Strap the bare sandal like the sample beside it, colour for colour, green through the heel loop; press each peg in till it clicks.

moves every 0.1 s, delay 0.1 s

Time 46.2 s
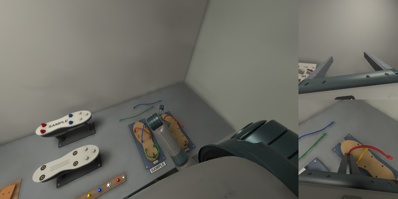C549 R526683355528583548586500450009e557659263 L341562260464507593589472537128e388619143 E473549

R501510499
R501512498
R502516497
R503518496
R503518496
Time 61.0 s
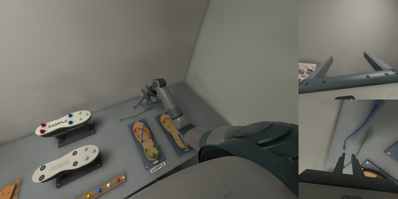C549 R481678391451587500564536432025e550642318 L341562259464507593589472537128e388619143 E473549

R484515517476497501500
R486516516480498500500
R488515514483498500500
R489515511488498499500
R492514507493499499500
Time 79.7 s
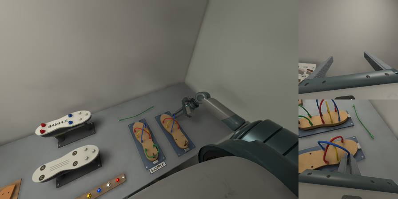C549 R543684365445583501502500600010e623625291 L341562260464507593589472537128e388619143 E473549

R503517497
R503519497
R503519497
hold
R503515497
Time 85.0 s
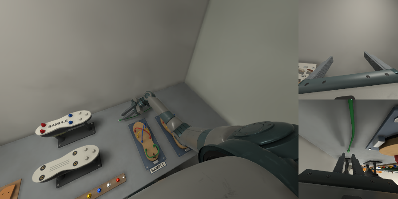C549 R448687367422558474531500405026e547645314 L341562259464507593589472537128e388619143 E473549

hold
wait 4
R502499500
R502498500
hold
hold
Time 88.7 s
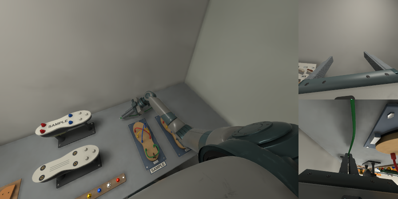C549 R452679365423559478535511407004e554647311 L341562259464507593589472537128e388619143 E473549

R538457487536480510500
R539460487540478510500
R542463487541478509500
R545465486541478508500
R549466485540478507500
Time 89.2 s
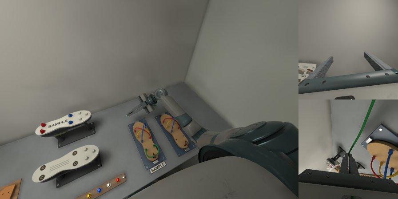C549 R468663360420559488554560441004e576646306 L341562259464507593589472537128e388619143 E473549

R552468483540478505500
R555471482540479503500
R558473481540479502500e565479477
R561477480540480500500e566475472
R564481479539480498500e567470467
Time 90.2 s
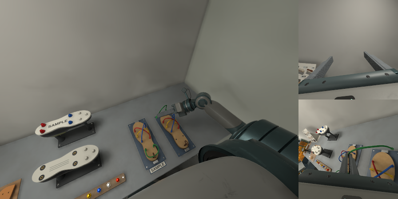C549 R519648343425565512559558557004e629622278 L341562260464507593589472537128e387619143 E473549

R570519477533482483500
R568528478531482480500
R566535478528483477500
R561544480522485479500
R555549482515489482500
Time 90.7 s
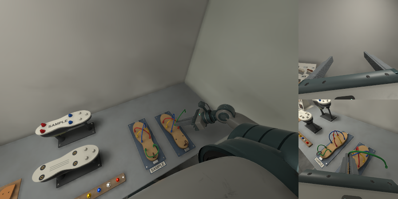C549 R546660334439576524549511587004e642607254 L341562260464507593589472537128e387619144 E473549

R542548487508494489500
R529542491504497494500
R517532495
R509523497
R504515498
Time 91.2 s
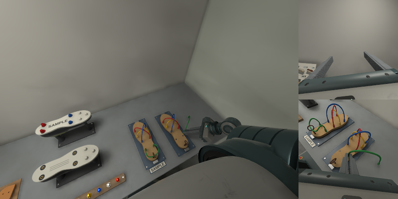C549 R558675331445579527544500590004e643604245 L341562260464507593589472537128e387619144 E473549

R501509499
hold
R500502500
hold
hold
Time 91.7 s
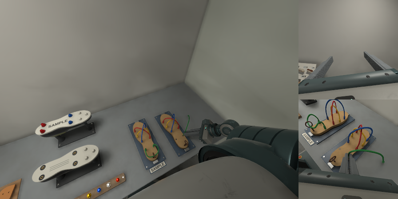C549 R559679330446580527544500590004e642605245 L341562260464507593589472537128e387619144 E473549

hold
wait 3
R499500500
hold
hold
hold
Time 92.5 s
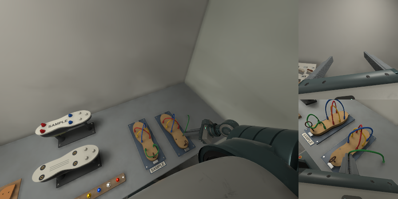C549 R558679330446580527544500590004e642605245 L341562260464507593589472537128e387619143 E473549

R499501500500500502500
R500503499500500504500
R500505499500500504500
R501507500
R500509500
R500510500
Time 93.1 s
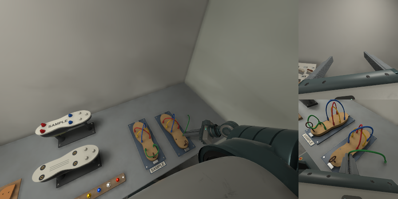C549 R558681330443578527544502590004e642606245 L341562260464507593589472537128e387619144 E473549

R501512499e495507496
R503517497
R502517498
R502516498
R502515498
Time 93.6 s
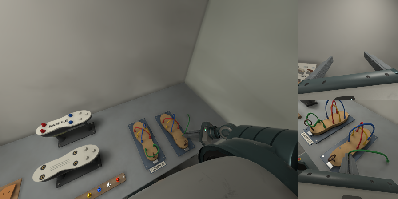C549 R558684331441576528544501590004e641607243 L341562260464507593589472537128e388619144 E473549

R502513498
R501507499
R500500500
R499499500
R499498500
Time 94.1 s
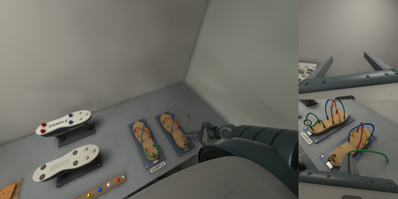C549 R559684331442576528544501590004e641607243 L341562260464507593589471537128e388619144 E473549

hold
hold
hold
R500500500500500500517
hold
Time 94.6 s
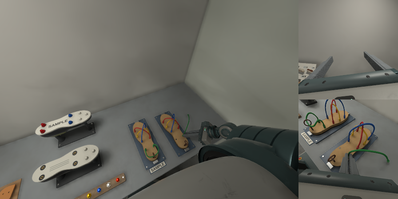C549 R558683330443578527544502590008e641607244 L341562260464507593589472537128e387619143 E473549

hold
hold
hold
hold
R504495499
R507491497
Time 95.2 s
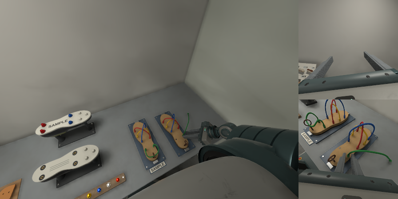C549 R558683330443578527544502590021e641607244 L341562260464507593589472537128e387619144 E473549

R511487495
R513486495500500500503
R517485502500497501500e506488498
R520485511500492501500e504495505
R525485527504482501500e501505520
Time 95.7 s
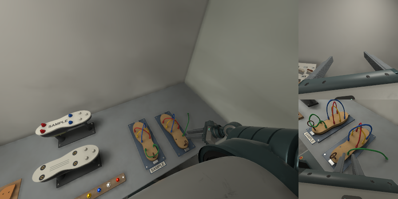C549 R563679329443578526544502590024e644602242 L341562260464507593589472537128e387619144 E473549

R530485540510473501500e502506538
R531486550518466501500e502506546
R529488553525465500500
R525491550531466498500
R520494544535468496500
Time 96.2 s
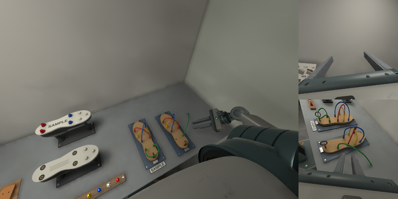C549 R574673344434574516509487599024e644603255 L341561260464507593589472537128e387619143 E473549

R515497538537470494500
R511500533536473493500
R505505530528480494500
R499509526518488496500
R492511520
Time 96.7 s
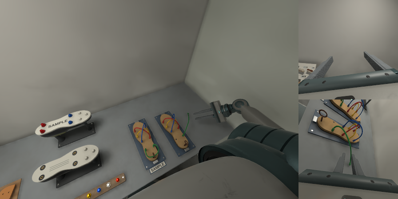C549 R581672361431569522468444576024e640610263 L341562260464507593589472537128e387619143 E473549

R489512513
R489509507
R492506503
hold
R498501500
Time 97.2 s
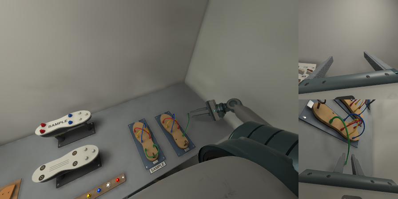C549 R577676366431569524464439570024e637614268 L341562260464507593589472537128e387619143 E473549

hold
hold
hold
R495504500501499499500
R489508501
R486511501
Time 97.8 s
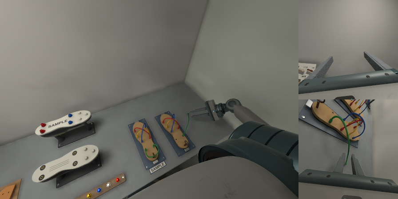C549 R576677367432569524463439570024e636615269 L341562260464507593589472537128e387619143 E473549

R487510501
R492506501
hold
hold
R500500499500500500497
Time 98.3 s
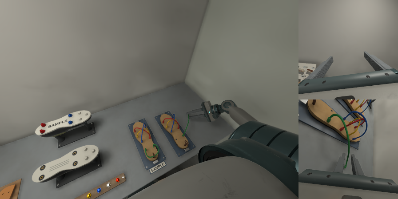C549 R572680367432569524463439570024e635617270 L341562260464507593589472537128e387619143 E473549

hold
R499500499500500500496
hold
R499500499500500500483
hold
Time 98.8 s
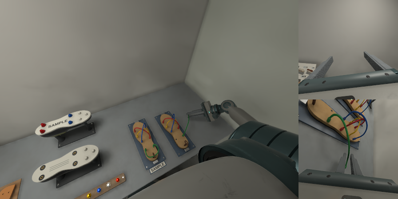C549 R572681367432569524463439570005e635617270 L341562260464507593589472537128e387619143 E473549

hold
hold
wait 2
R500495499
R500492498
R501489496
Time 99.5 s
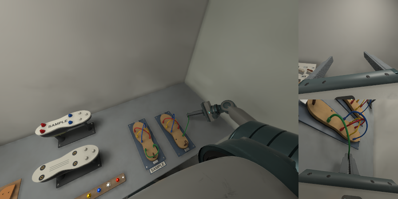C549 R571681367432569524463439570005e635617270 L341562260464507593589472537128e387619143 E473549

R501489494500501500500
R501487490496505500500
R501487485490510500500e512484490
R502489482481519500500
R503491482474527500500
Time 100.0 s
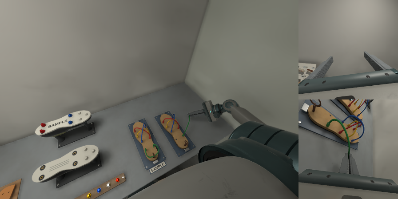C549 R572676363434571525468444576005e639612266 L341562260464507593589472537128e387619143 E473549

R503494483470532500500
R503496483469535500500
R503497483469537501500
R504498483469538501500
R505499482470538501500
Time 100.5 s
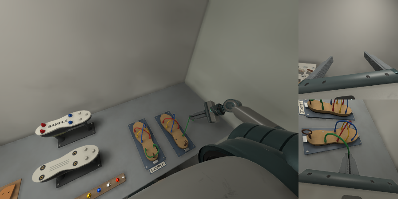C549 R573674356444580521511481598005e643605265 L341562260464507593589472537128e387619143 E473549

R505499481471539501500
R505500480472539502500
R506500479473540502500
R506501479474541502500
R506501479474541503500e495509484
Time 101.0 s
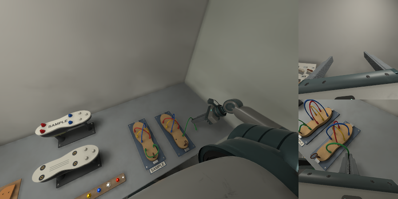C549 R575674349453587516562519576005e644605262 L341562260464507593589472537128e387619143 E473549

R506502478475542503500
R507503478475542504500
R507503478476542505500
R508504478476541506500
R507504479476541506500
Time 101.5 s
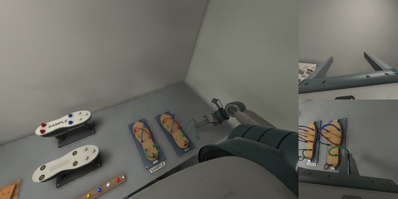C549 R578675341457589512588540524005e641608255 L341562260464507593589472537128e387619143 E473549

R507505479476541507500
R507505480476541508500
R506505481476541509500
R505505482476539510500
R503505485477536510500
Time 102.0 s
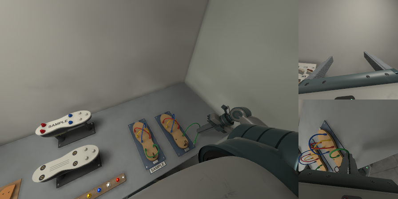C549 R581677331452587508575545452005e636614244 L341562260464507593589472537128e387619143 E473549

R502504488480530509500
R500504490483524508500
R499503493488516506500
R498502495493510504500
R498501497
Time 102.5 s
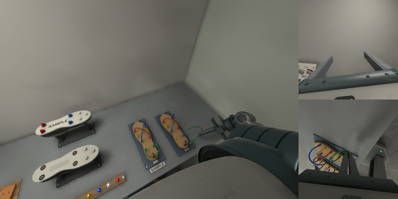C549 R581679327444583506545536418005e633617240 L341562260464507593589472537128e387619144 E473549

hold
R500500499499501500500
hold
hold
hold
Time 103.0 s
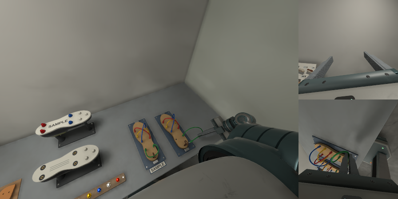C549 R581679326444583506542534416005e633617239 L341562260464507593589472537128e388619144 E473549

R497496501
R494493502
R492494501
R492497499
R489500495
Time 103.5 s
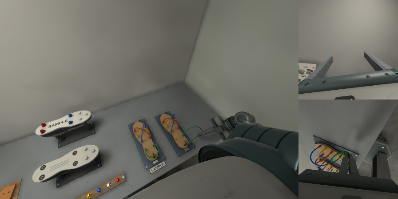C549 R579678327444583506542534416005e633617240 L341562260464507593589472537128e387619144 E473549

R485501492
R478502489
R473502487e490510490
R470502485e488511489
R471501484e488511488
